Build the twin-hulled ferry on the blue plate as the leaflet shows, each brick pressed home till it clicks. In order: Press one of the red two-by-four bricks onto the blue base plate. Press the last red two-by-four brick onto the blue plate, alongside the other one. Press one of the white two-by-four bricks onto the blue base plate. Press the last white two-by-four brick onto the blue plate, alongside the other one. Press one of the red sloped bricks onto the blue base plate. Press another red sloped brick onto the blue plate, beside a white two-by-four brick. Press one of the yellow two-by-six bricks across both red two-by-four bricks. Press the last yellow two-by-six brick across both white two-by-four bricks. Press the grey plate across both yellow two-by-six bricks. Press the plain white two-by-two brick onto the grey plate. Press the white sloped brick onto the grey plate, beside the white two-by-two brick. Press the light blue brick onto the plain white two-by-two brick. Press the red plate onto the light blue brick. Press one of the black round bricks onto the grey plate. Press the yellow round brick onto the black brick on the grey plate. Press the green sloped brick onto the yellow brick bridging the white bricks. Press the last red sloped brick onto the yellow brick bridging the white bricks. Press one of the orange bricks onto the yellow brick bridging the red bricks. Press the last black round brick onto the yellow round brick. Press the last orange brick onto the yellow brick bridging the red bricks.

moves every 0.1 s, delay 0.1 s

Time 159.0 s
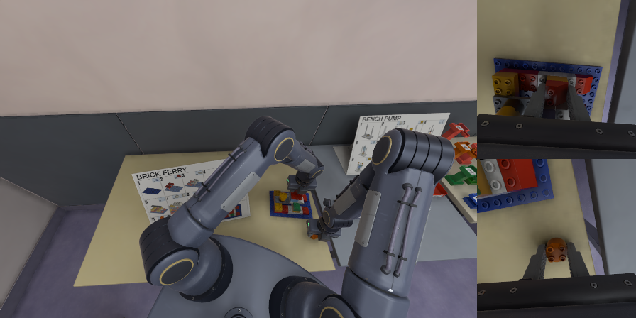C554 R581704300500600500599500485031e581567302 L566695343500600499600500494031e519578321

L499499499
hold
hold
L499497499
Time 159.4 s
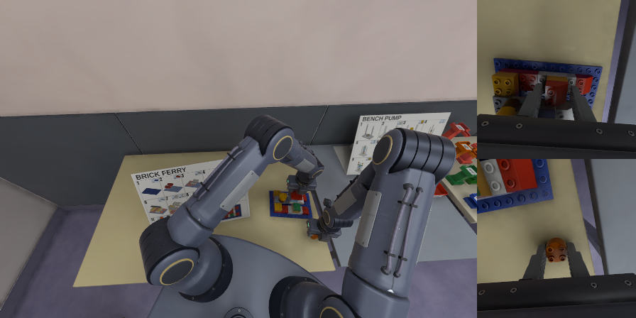C554 R581704299500600500599500485031e580567301 L566694342500600499600500494041e517578321

L499487500500499500500
R499498499 L499475501500497500500
R499489499 L496466507500496500500
R498478500 L493461516500495500505
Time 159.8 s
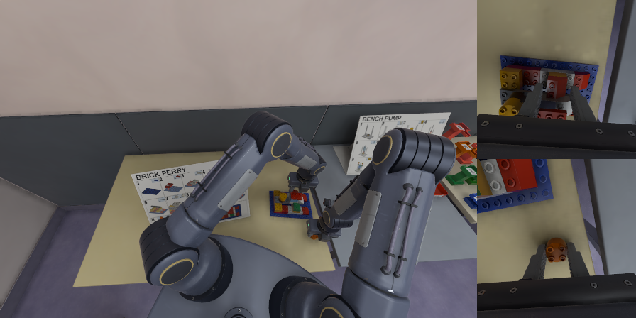C554 R581704299500600500599500485031e580567301 L565687343500600499600500496041e516574320

R496466502500499500500 L487473529500495500500
R494458506 L482490540500495500500
R488457515500498500500 L480504546500495500500
R481461523 L479512548500495500500
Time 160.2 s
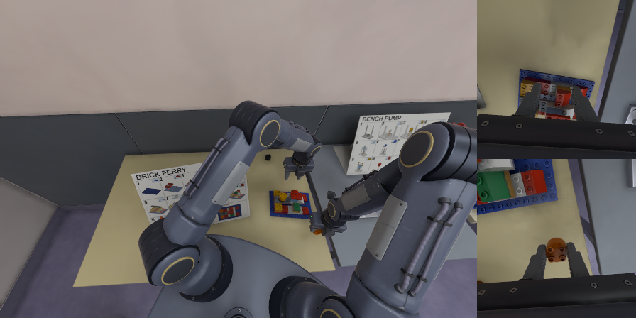C554 R579688301500600500599500486031e579554290 L560678357500600499600500504046e509569324

R475470530e487485486 L479516549500495500500
R472479534500498500500e487495498 L479517548501495500500
R470483538e485500506 L479517549501495500500
R469486538500499500500e484503510 L480516548501496499500
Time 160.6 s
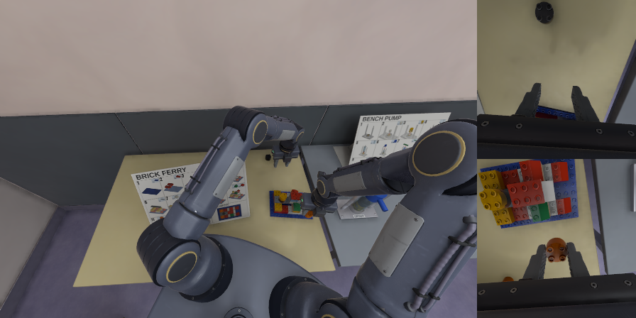C554 R568676315500600500599500488031e574546283 L551686379499600499599501512046e504580333

R469487537500499500500e484506512 L481515545501496499500
R469488538500498500500 L482513540501495500500
R470492537500498500500 L487509529500496500500
R472498535 L492506518500497500500
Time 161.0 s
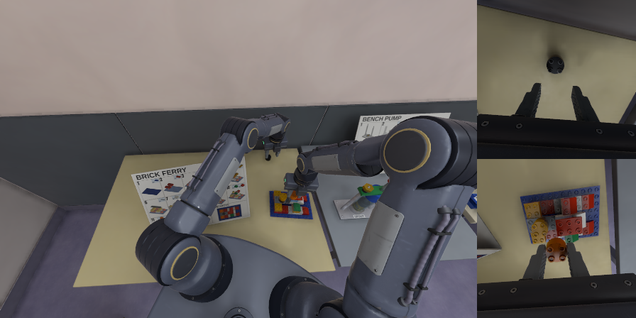C554 R555671332500600499600499491031e567548287 L543692397500600500598500518046e501595341

R478509528501499500500 L496502508501498500500
R485518519501498500500 L499500501
R492519509
R497516503
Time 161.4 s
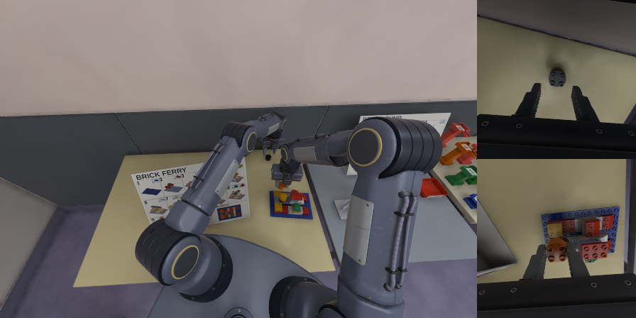C554 R546676343501600499600499493031e560555295 L541693401500600500598500521046e500601342

R500508500
hold
hold
hold
hold
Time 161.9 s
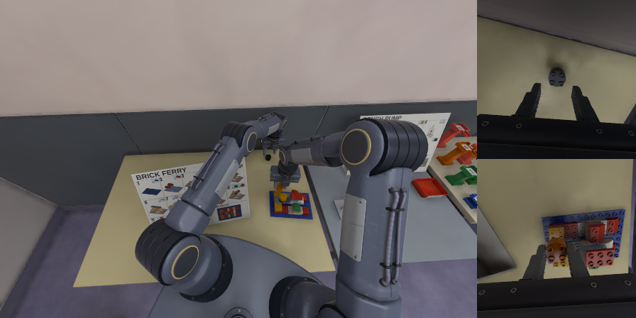C554 R546679343501600500600499493031e559558298 L541693401500600500598500521046e500601342

hold
L500499498
hold
R501500499
L500499499
R500499499
R499500499
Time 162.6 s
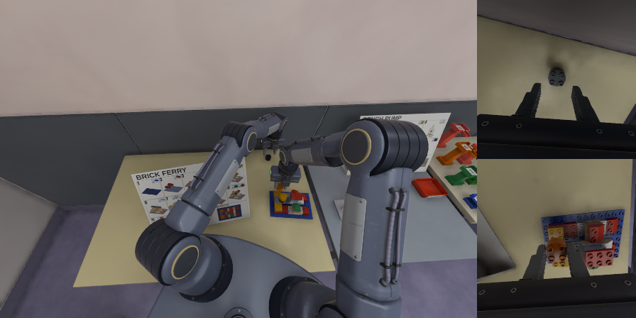C554 R546679343501600500600499493031e559558298 L542693401500600500598500521046e500601342

R499507499
R500514499500499501500
R501517499
R500516499500500500500
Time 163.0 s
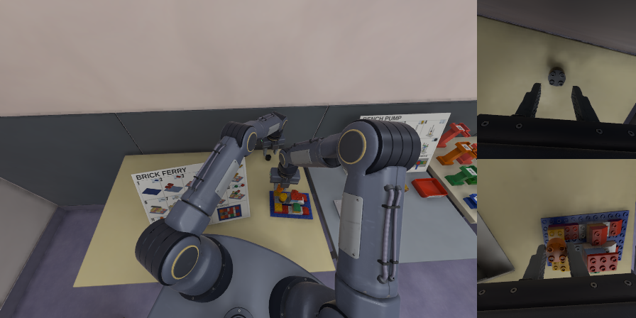C554 R546683343500600499600500494031e559560300 L542693401500600500598500521046e500601342

R499516499
R500516499
R500511498
R500505497
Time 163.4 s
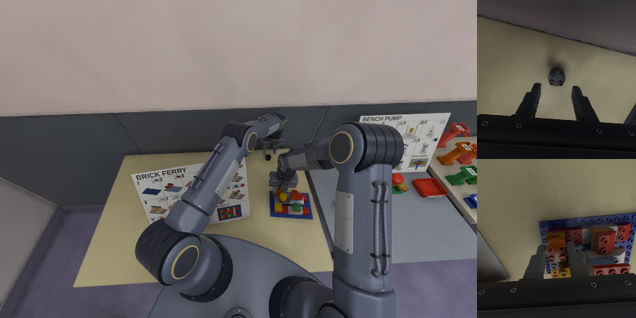C554 R546690343500600499600500494031e558565303 L542693400500600500598500521046e500601342

hold
R500501499
hold
R500502499
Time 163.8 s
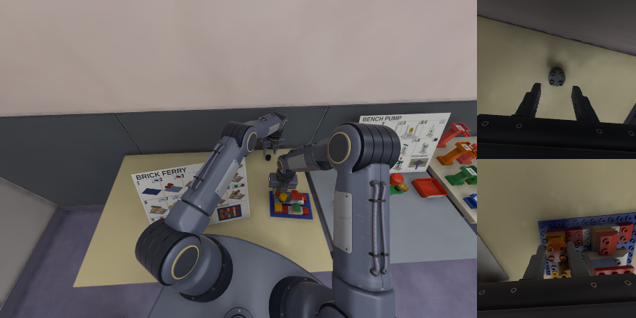C554 R546692343500600499600500494031e558566304 L542693401500600500598500521046e500601342

R500502499
R500503499
R500505499
R500508499
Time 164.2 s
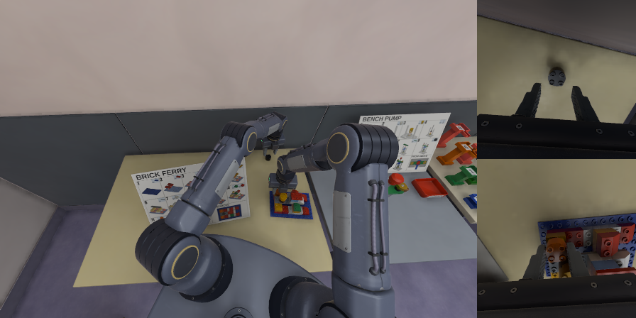C554 R546693343500600499600500493031e558566304 L542693401500600500598500521046e500601342

R500509499
R500509499
R500510499
hold
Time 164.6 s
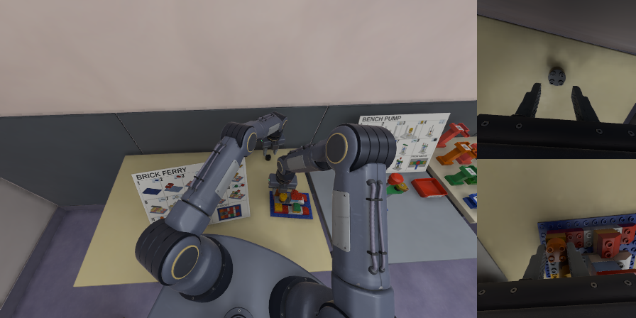C554 R546693343500600499600500493031e558567306 L542693401500600500598500521046e501601343

hold
R500505499
R500500499500500500511
hold
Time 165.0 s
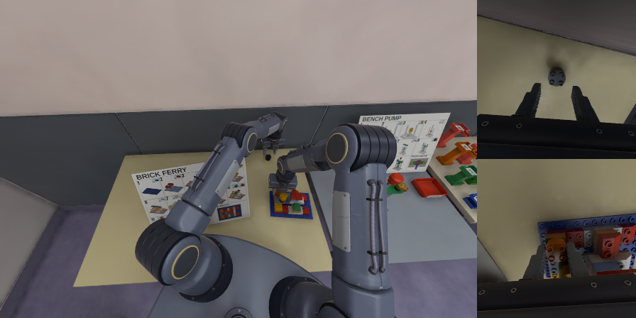C554 R546693343500600499600500493031e558567305 L542693401500600500598500521046e500601343

R499499499
hold
hold
hold
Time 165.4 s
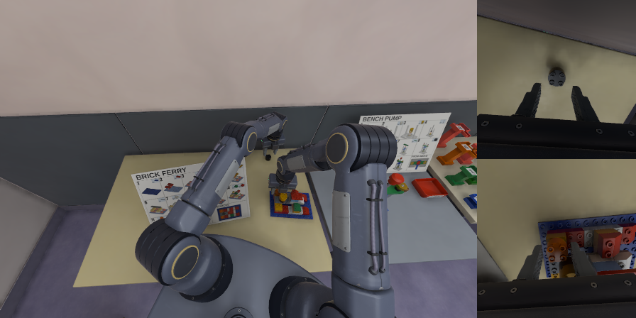C554 R546693343500600499600500493042e558567305 L542693401500600500598500521046e500601342

R500498499
R500490499 L499502500503501501500
R501480498 L499504500506501501500
R504467497500502500500 L500505501509502501500
R508460493500505500505 L500504501510502502500
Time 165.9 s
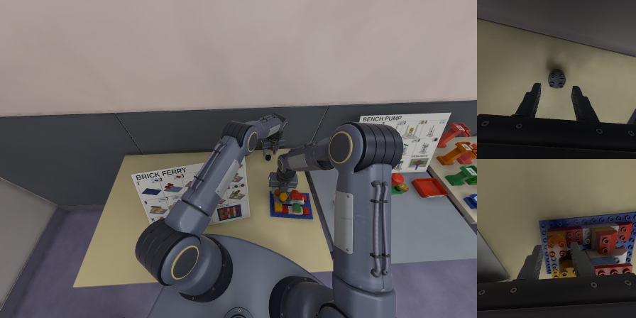C554 R546689343500600499600500493042e558564302 L541694401499600504598500520046e501599342

R518463487500507500500 L499504501509502502500
R529472481500509500500 L499503501507502501500
R536483477500510500500 L499502500504501500500
R540491473500510500500
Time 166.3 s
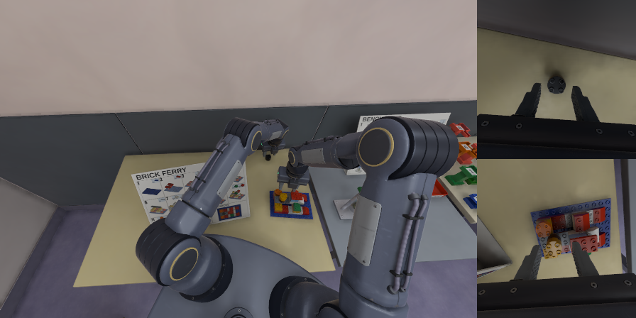C554 R554674338500600500599500484047e564552292 L541696402497599517599500517046e503595340

R540496472500510500500
R539498474500510500500
R536498476500509500500
R531499479500509499500
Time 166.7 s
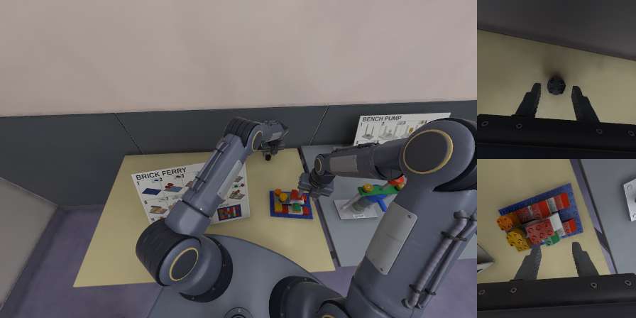C554 R571671327500600500595500469047e574547284 L541697402497598518599500516046e503594339

R522499484500508499500
R514499490500507500500
R506499495
hold
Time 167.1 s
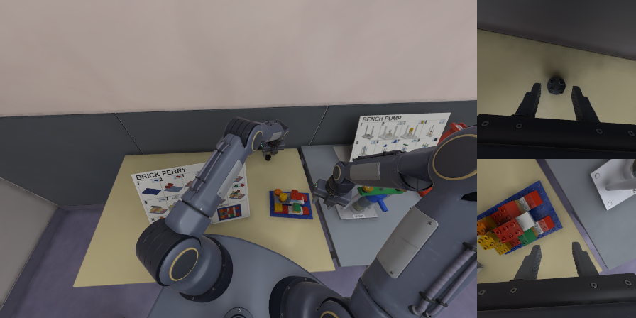C554 R582671320500600500590500457047e579545279 L541697402497598518599500516046e503595339

hold
hold
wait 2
R499500500
hold
